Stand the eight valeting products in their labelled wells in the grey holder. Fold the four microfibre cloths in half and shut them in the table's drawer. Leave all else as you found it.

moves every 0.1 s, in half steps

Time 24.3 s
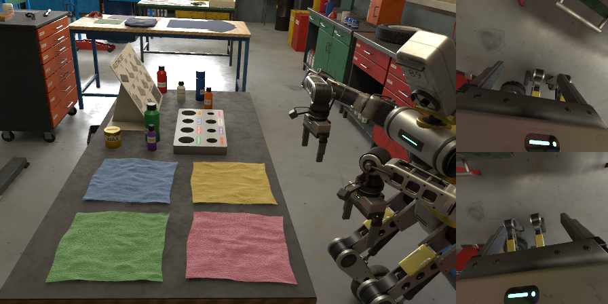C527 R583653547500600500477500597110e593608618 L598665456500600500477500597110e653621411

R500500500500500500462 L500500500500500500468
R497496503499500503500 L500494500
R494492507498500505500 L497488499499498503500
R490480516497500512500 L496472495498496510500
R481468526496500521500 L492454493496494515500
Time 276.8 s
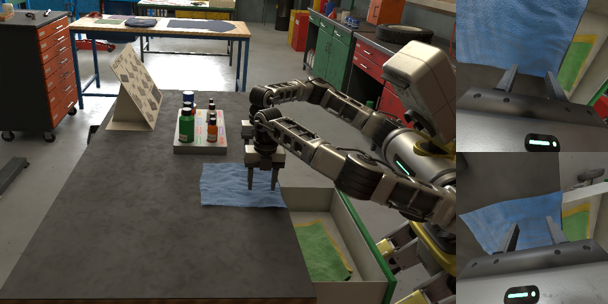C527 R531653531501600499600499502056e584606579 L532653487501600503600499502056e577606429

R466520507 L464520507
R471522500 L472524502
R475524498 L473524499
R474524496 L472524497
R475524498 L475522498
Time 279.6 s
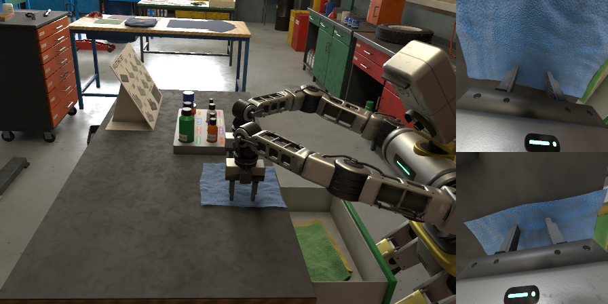C527 R520665531500600500600500501050e579612573 L520665488500600504600500502053e576615440

R497504499500500500497
L500506500498500501497
R497504499500500500497
L497506499500500500497
R498504501500500500497
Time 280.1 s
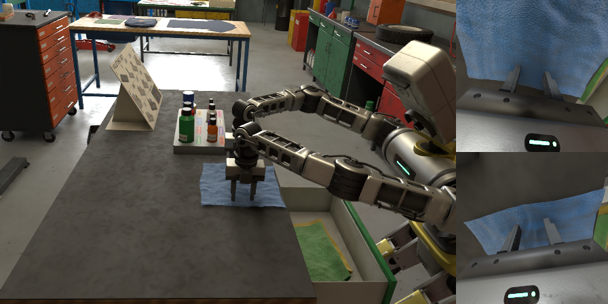C527 R520665531500600500600500501045e578612573 L520665487500600504600500502045e576615440

L497504499500500500497
R500504500500500500497
L498506501500500500497
R498504501500500500497
L498504501500500500497
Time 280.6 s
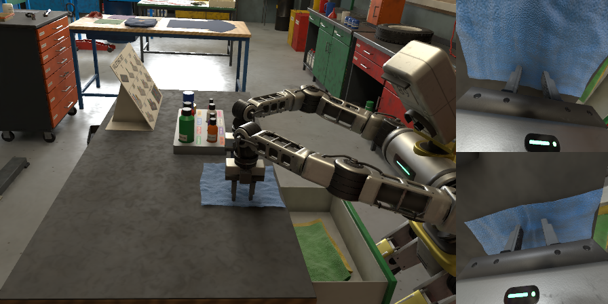C527 R520665531500600500600500501037e578612573 L520665487500600504600500502039e576615440

R498504501500500500497
L500506500500502500497
R500504500501500502497
L500504500500500500497
R498504501500500500497
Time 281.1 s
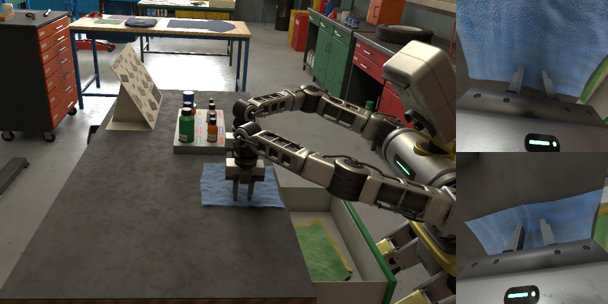C527 R520665531499600500600501501031e579612573 L520665487500600504600500502031e576615440

L498506501500500500497
R497504499500500500497
L498506501500500500497
R497504499500500500497
L498506501500500500497
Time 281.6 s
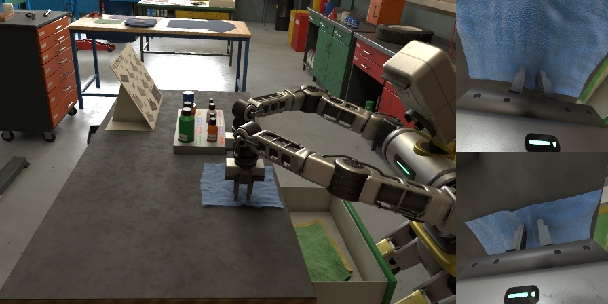C527 R520665531500600500600500501023e578612573 L520665487500600504600500502026e576615440

R498504501500500500497
L500506500500500500497
R500504500500500500497
L500506500500502500497
R500504500500500500497
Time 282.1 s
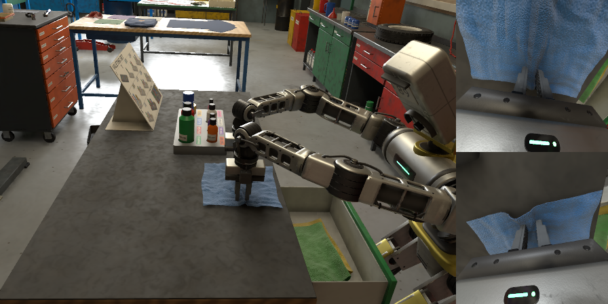C527 R519665531500600500600500501018e578612573 L520665487499600504600501502018e576615440

L500506500499500498497
R498504501500500500497
L500506500500500500497
R500504500500500500497
L500506500499500498497
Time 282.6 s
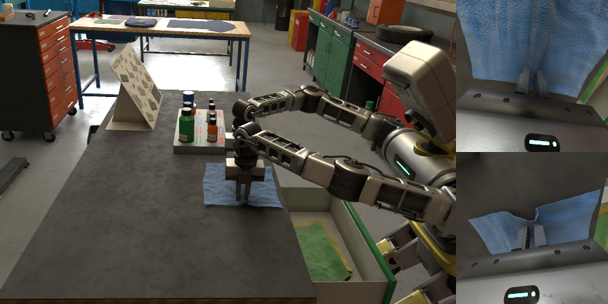C527 R519665531499600500600501502010e579612573 L520665487499600504600501502013e576615440

R499504503500502500497
L500506500500502500497
R499504503500500500497
L500506500497500499497
hold
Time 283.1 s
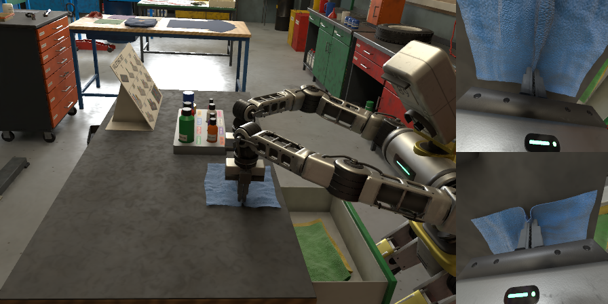C527 R520665531499600499600501501002e579612573 L520665488499600504600500502002e576615441

L500506500500500500500
hold
R499504503502500499508
L500506500499500498508
hold
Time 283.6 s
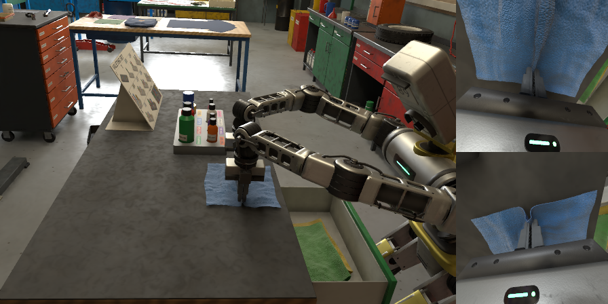C527 R520665531499600500600501502002e579612573 L520665488499600504600500502002e576615440

hold
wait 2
R501500502500502500505 L500500500500500500505
R501492502 L502492499
R503478503 L504478500
R505464502 L506464499
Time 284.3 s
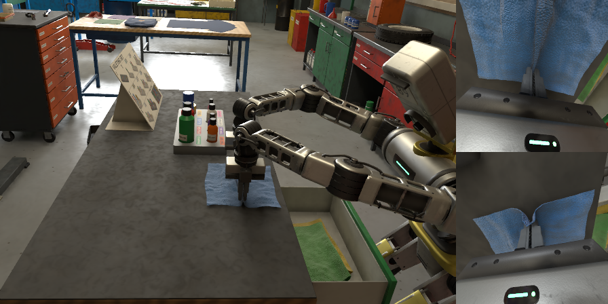C527 R520664531499600499600501501002e579611573 L520664488500600504600500502002e577614440

R505458502 L506458499e506470504
R507456501 L506456499
R509456500 L508454499
R509456500 L513456499
R514456498e508474499 L516456497
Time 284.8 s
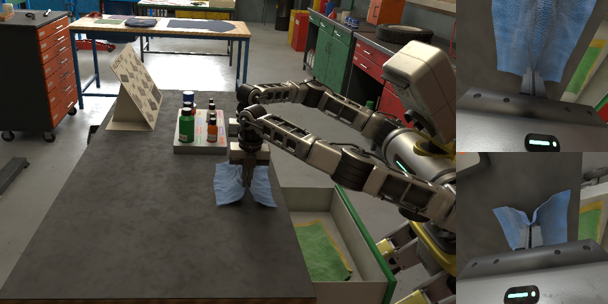C527 R522651531499600499600501501002e580606573 L523651488500600504600500502002e578607440

R520456495 L520456495
R526456495 L527456492
R528456494 L529454491
R530456493 L532454492
R530456493 L532458492
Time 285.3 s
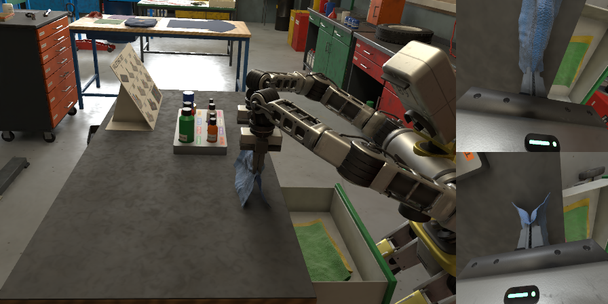C527 R529639529499600500600501501002e584600574 L530639486499600504600501502002e580600434

R531460491 L532460488
R533464485 L532466483
R535476475502498499500 L535478475e508476455
R538488468 L539490465
R538498459499498498500 L542498457499498498500
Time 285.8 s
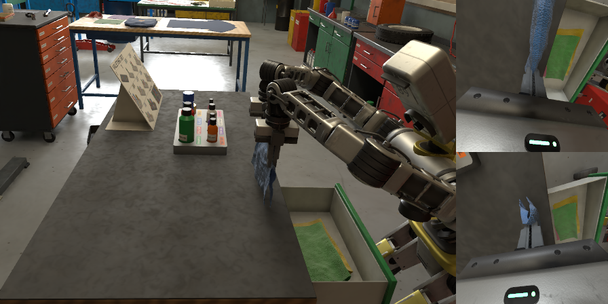C527 R538631524499600500600501502002e586596575 L539631480499600504600501502002e582594422

R541504455 L543504454
R540506453500498500500 L544506452
R542504452 L544504452500498500500
R542504452 L544504452
R542506452e498486481 L543504454e523496444
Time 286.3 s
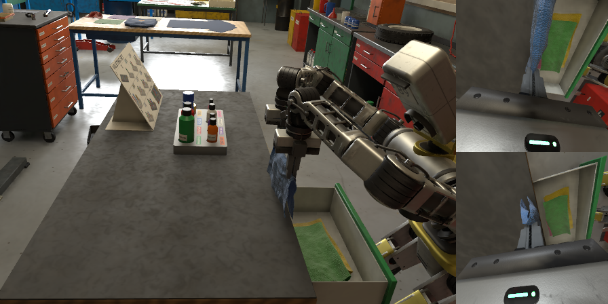C527 R549632511499600500600501503002e585594572 L551632468499600505600501504002e585594404

R540506453500498500500e497484479 L542504452497498499500
R540506453 L543504454
R539504454500498500500 L541504455
R535504460 L537504459
R526502471 L526502471499498498500
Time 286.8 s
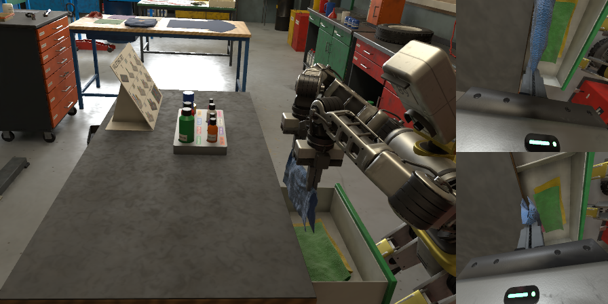C527 R560633499499600500600501504002e584591566 L562633456499600504600501505002e592595390

R516502482 L516502482
R507502490 L507500492
hold
L500500500
hold
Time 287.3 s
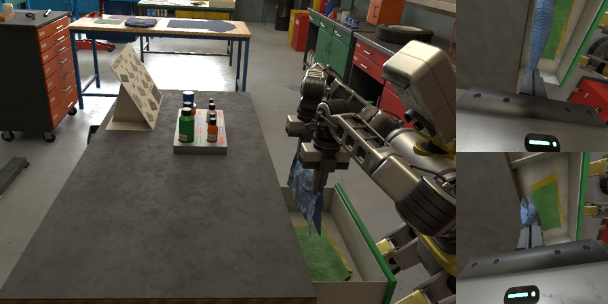C527 R562634496499600500600501504002e583590565 L564633453500600503600500506002e593595387

hold
hold
hold
hold
hold
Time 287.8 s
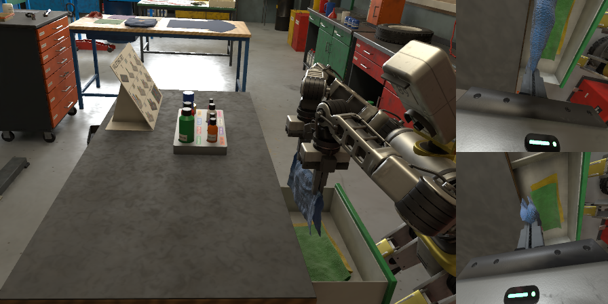C527 R562634496499600500600501504002e583590565 L564633453500600503600500505002e593595387

R501508502 L500508500501500502500
R501518502500498500500 L500518500
R498532501499498503500 L498532501501500502500
R498546501500498504500 L497546499500500504500
R498554501499500507500 L497556499501500506500
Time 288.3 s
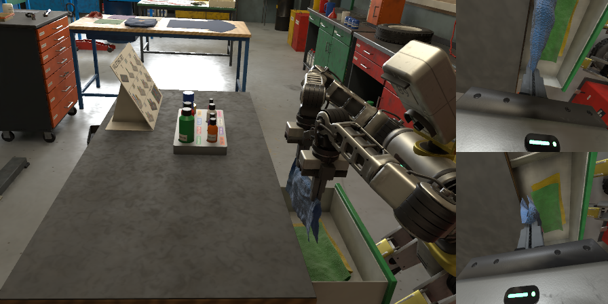C527 R562639497498600499600502505002e582593566 L564639453498600504600502505002e593598386

R497558499499500507500e497516508 L497558499501500508500e501518487
R496560500500500509500 L496558500500500509500e500516491
R496558500500500509500 L494556501500500509500e497518493
R494556501500500509500 L493558499500500509500
R491556500500500509500 L493556499500498509500
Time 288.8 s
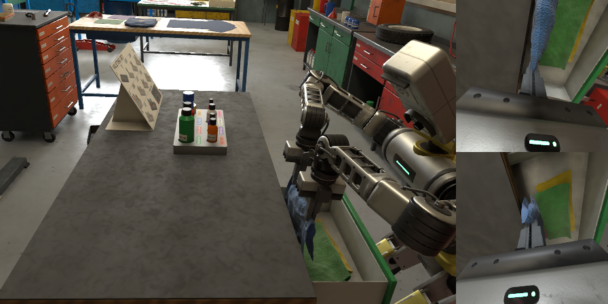C527 R561654496491600499599509506002e581598568 L563654454490599504599509505002e592604383

R493556499500500509500 L494556501500500509500
R496552500500500509500 L494552501500500509500
R500546500499500507500 L500546500
R507538501 L509538500500500504500
R514530502 L513530501499500503500
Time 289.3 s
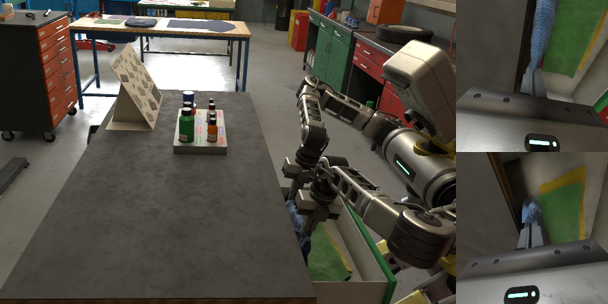C527 R560669496484599498598517506002e578603568 L562669453483599504598517506002e591610382

R520526500 L518526501499500498500
R522524501501500497500 L522524501500500496500e500504500
R523522503 L522522501
R523522503500500496500 L522520501501500497500
R522522501500500496500 L522522501500500496500
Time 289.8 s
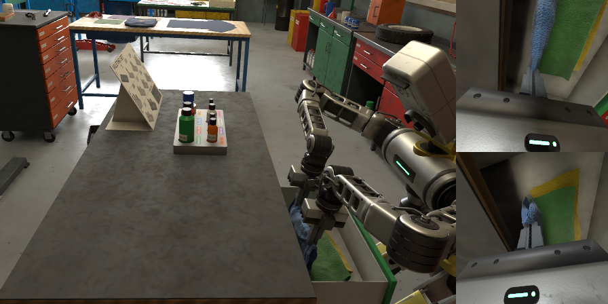C527 R566676497486599499599515506002e578606568 L568676454485599504599515506002e591612382

R522522501500500496500e497502499 L522522501499500494500
R522520501500500496500 L524520500
R522520501500500496500 L524520500500500496500
R524522500500500496500 L522522501500500496500
R523522503500500496500 L522522501500500496500
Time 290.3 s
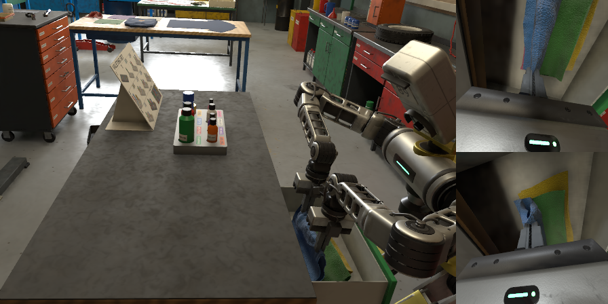C527 R572682497490599499599510506002e577608567 L574682454490599504599510506002e590614381

R523522503500500496500 L522522501500500496500
R522520501500500496500 L522522501500500496500
R522520501502500495500 L522522501500500496500
R521520502502500495500 L521520502500500496500
R521520502500500496500 L521520502499500494500
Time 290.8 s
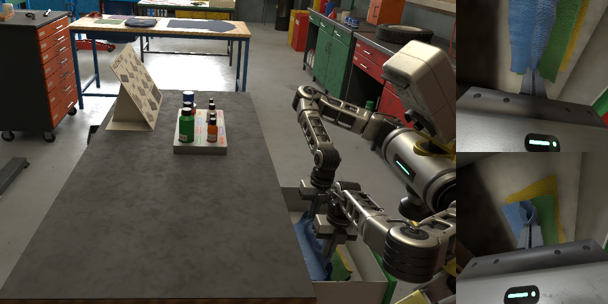C527 R578688497494600499600506506002e575611566 L580688454494600504600506506002e589618382

R520520500500500496500 L520520500499500494500
R518520501499500494500 L518518501500500496500
R518520501499500494500 L518518501500500496500
R519518503500500496500 L521518502500500496500
R519516503 L520518500501500497500
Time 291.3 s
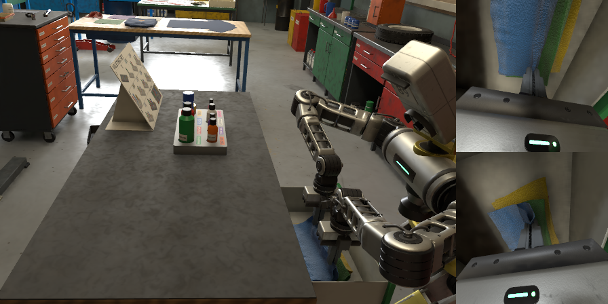C527 R583693498499600499600501506002e574615566 L585692455498600504600502506002e588621382

R518514501 L518516501501500497500
R518514501 L516512502
R516512502 L514510502
R512506501 L511508500
R506504499 L508504499
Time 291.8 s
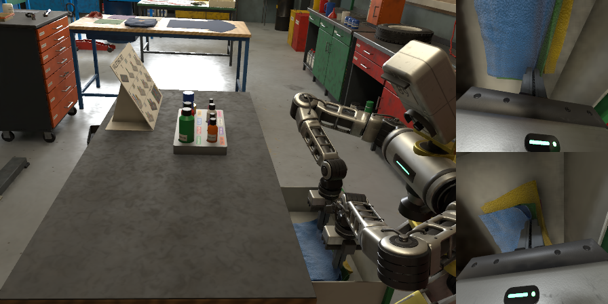C527 R588696498499600499600501506002e574617565 L590696455499600504600500506002e588623382

hold
hold
hold
R500500500499500498538 L500502500500500500538
Le498490505
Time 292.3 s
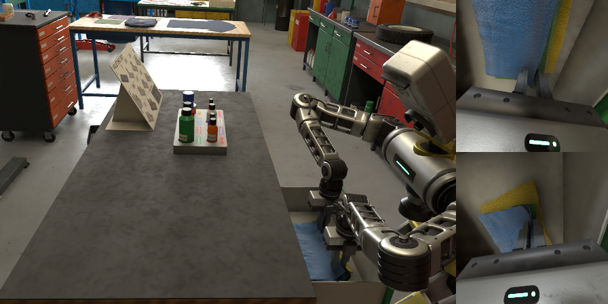C527 R588696498500600499600500506023e574617565 L590697455500600505600500506032e588624382

hold
L498498501
hold
hold
R500498500 L500500500500500500496
R500492500 L500498500
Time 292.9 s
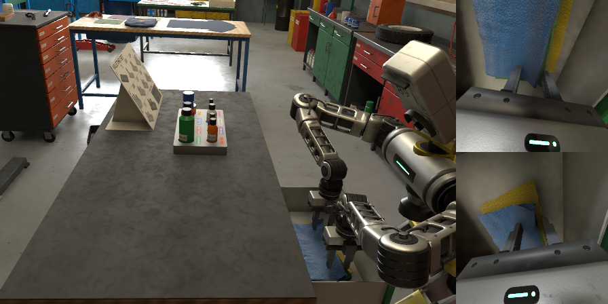C527 R588696498500600499600500506040e574617565 L590696455500600505600500506040e588622383

R500486500 L500494500500500500496
R500472500e505474502 L500486500
R500460500e508466503 L502480499
R500450500e510472507 L500474500
R501448502e511472510 L500470500
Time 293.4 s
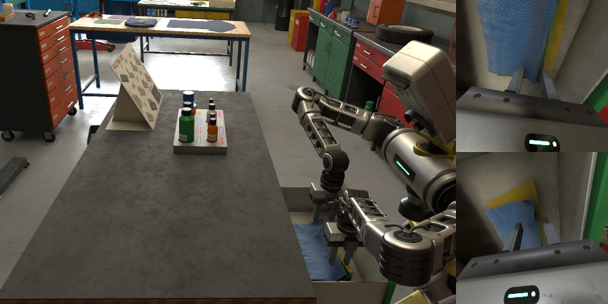C527 R588689498500600499600500506040e575611566 L590693455500600505600500506033e588620382

R500446504 L500468500
R498444505 L500466500500500500497
R493442514 L500464500
R490442522 L501464502
R488440527 L500466504498500501500
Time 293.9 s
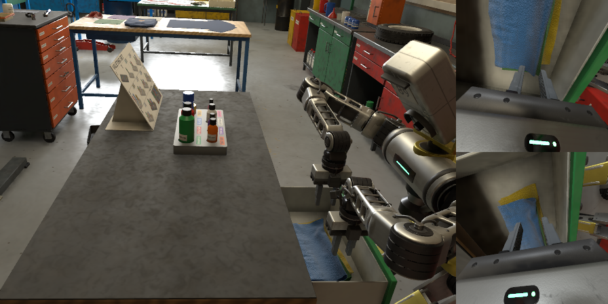C527 R587672501500600499600500506040e581604572 L590683455499600505600500506030e590615381

R486442533 L496466506499500503500
R488448541 L495466513499500507500
R489456549502500499500 L493468519497500508500
R491468559 L492468526498500510500
R492480565e551508554 L489468529497500512500
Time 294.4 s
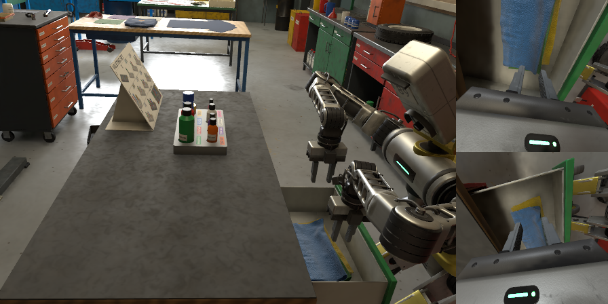C527 R584660511500600499600500506040e591602585 L589674458495600503600505506030e588609386

R494484569 L490466531498500514500
R494484569503500501500 L488466532498500514500
R494484569 L488468532497500512500
R494486569 L490472531497500512500
R495486566 L492476526497500512500
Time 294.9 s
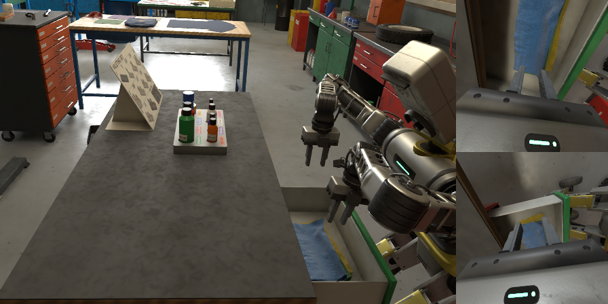C527 R582655530500600500600500506040e606608599 L586666467482598500598518505030e585601397

R494486560 L494480520498500510500
R496490544502502499500 L495486513
R497496528 L497492508499500503500
R499498512 L497496503
hold
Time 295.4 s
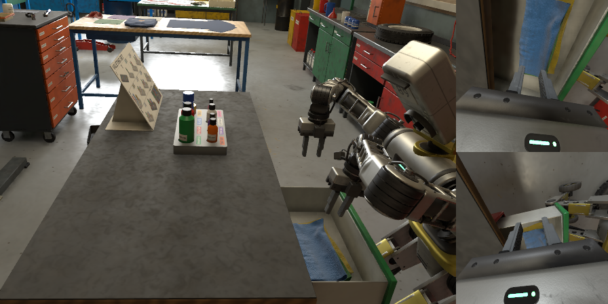C527 R581653542500600500600500505040e614613604 L584661471476597498597524505030e584598402

hold
hold
B498500500
B493500500
B490500500
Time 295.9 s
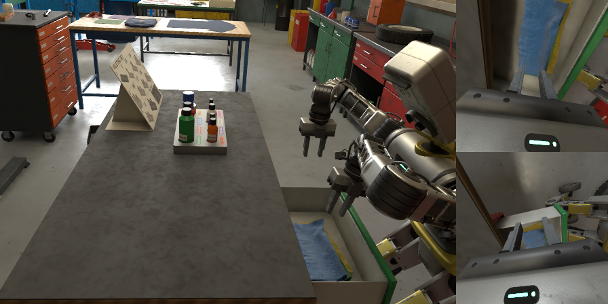C527 R582653542500600501600500505040e615613604 L585661471476597498597524505030e586598402

B493500500
hold
B499500500
B498500500
B497500500
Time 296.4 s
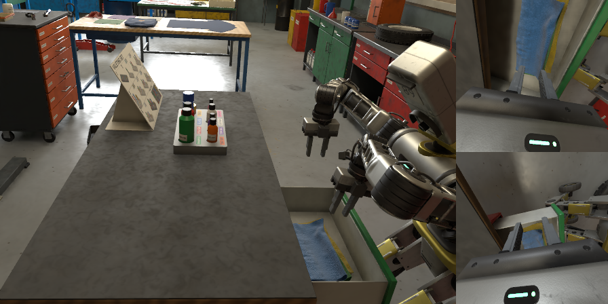C527 R585652542500600501600500505040e617613604 L588661471476597498597524505030e588598402

B496500500
B495500500
B494500500
B493500500
B493500500
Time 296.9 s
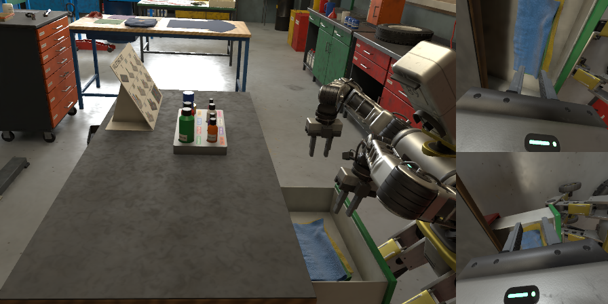C527 R588653542500600501600500505040e620613605 L591661471476597498597524505030e591598402

B492500500
B491500500
B491500500
B491500500
B490500500
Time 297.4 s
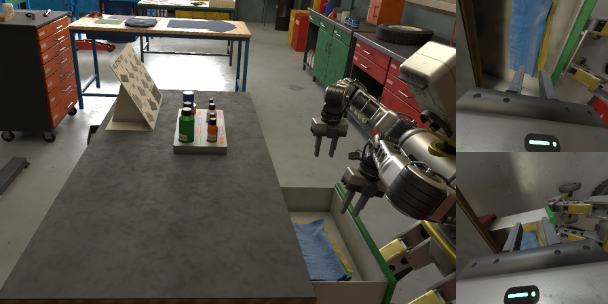C527 R593653542500600501600500505040e625613605 L596661472476597498597524505030e595598402

B489500500
B489500500
B490500500
B490500500
B489500500
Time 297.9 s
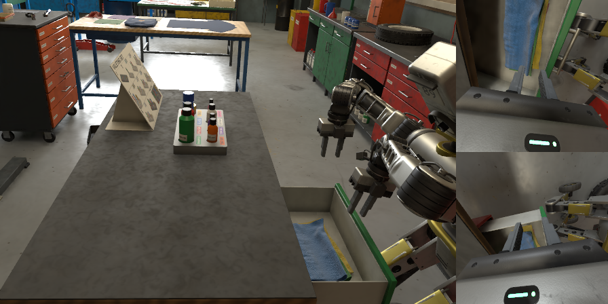C527 R599653543500600501600500505040e630613605 L602661472476597498597524505030e601598403

B489500500
B489500500
B490500500
B490500500
B491500500
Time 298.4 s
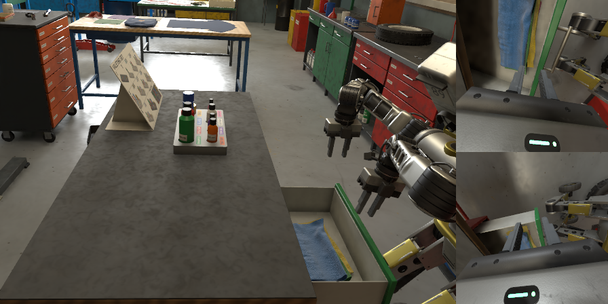C527 R604653543500600501600500505040e636613606 L607661472476597498597524505030e607598403

B491500500
B492500500
B492500500
B493500500
B493500500
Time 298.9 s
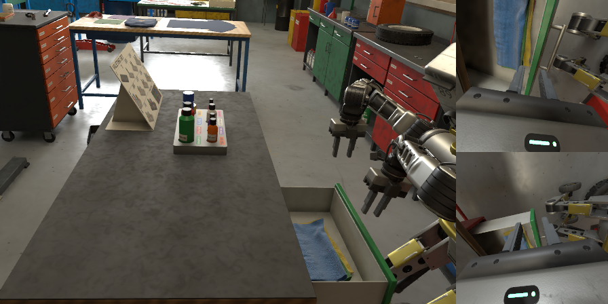C527 R609653543500600501600500505040e641613606 L612661473476597498597524505030e611598403

B494500500
B495500500
B497500500
B497500500
hold
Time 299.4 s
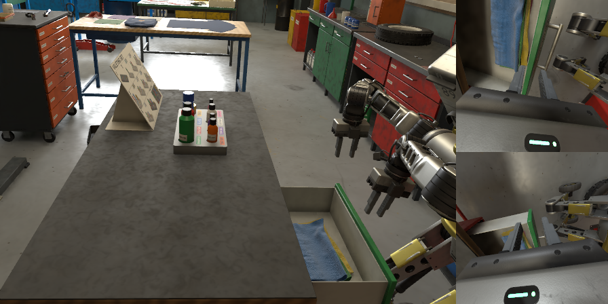C527 R611653544500600501600500505040e643613606 L614661473476597498597524505030e614598403

hold
hold
hold
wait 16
L503506501
L508512503499500503500
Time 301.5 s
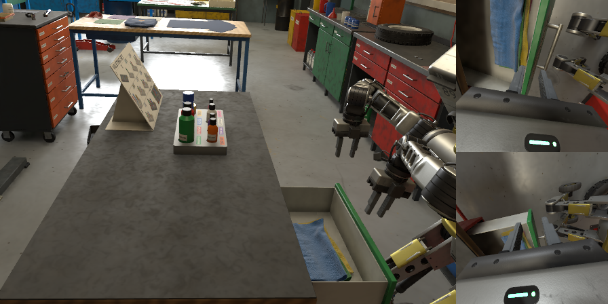C527 R611653544500600501600500505040e643613606 L614662473476597498597525505030e614598403

L515524509500500504500
L520532511501500506500
L524540513500500509500
L525542513500500509500
L524544513500500509500
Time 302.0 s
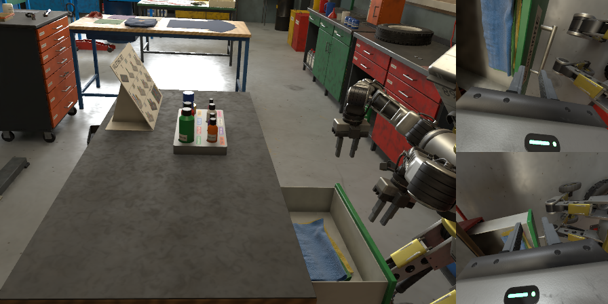C527 R611653544500600501600500505040e643613606 L620672476469595498595532505030e611599412

L521544512500500509500
L516546510500500509500
L510546507500500511500
L507546506500500511500
L504546505500500511500
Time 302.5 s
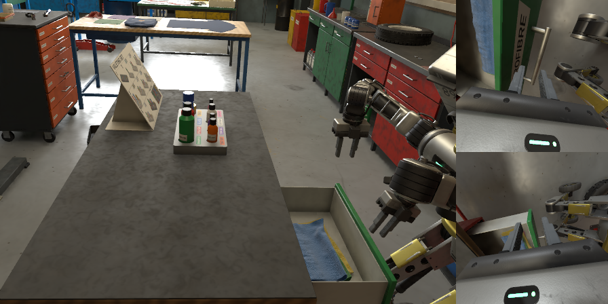C527 R611653544500600501600500505040e643613606 L623685478459591498591541505030e607604425

L502546504500500511500
L500542504500500509500
L497536503500500509500
L496530500500500509500
L495526498499500507500e500512524
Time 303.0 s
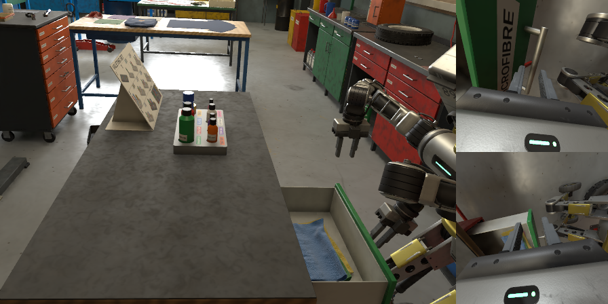C527 R611653544500600501600500505040e643613606 L623694479452588498588548505030e605611434

L491524500499500507500
L492522501
L493522499499502503500
L491518500
L491516500501500502500
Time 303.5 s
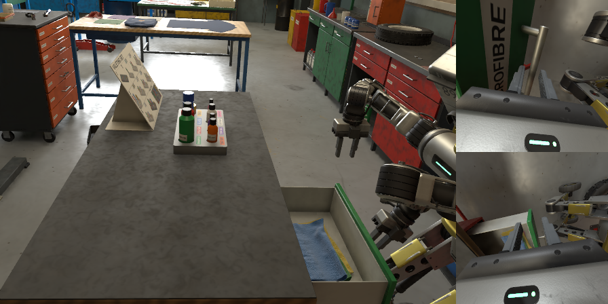C527 R611653544500600501600500505040e643612606 L620700479448586497586552504030e605614438

L491514500
L493512499
L493510499
L496506500
hold
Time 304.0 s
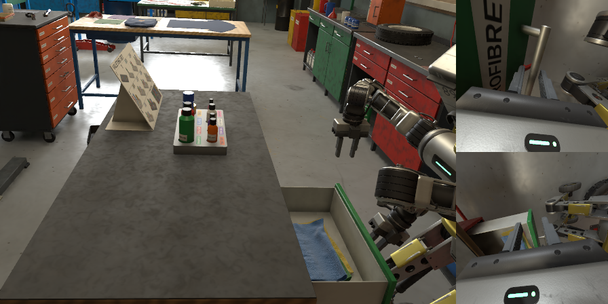C527 R611653544500600501600500505040e643612606 L619703479448586498585552504030e605616437

hold
L500500500500500500470
hold
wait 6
L496500500
L489500500
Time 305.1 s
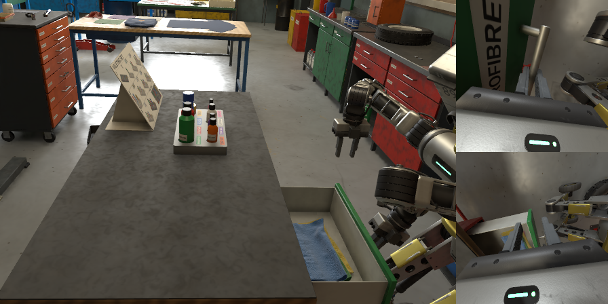C527 R611652544500600501600500505040e643612606 L619703479449586498586551504013e605616437

L482500499
L471498498
L457498497
L446498498
L442498498
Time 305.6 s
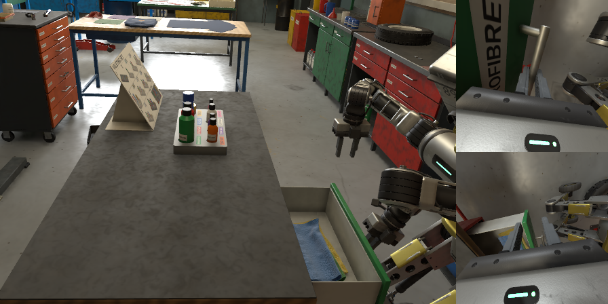C527 R611652543500600501600500505040e643612606 L614703478451587498587549504013e605615433

L437498497
L433498497
L433498497e503484481
L433498497e503484481
L432498495e503490481
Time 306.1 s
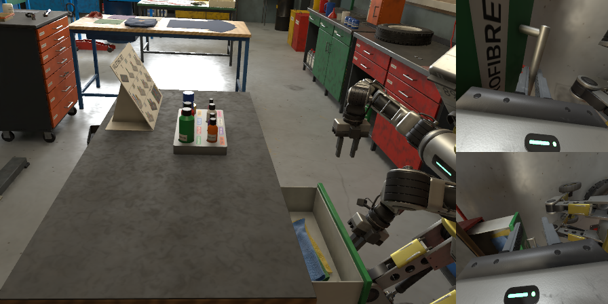C527 R611653544500600501600500505040e643613606 L602703478451587498587549504013e605612427

L430498496e502492484
L430498496
L431498498
L433498497
L433498497
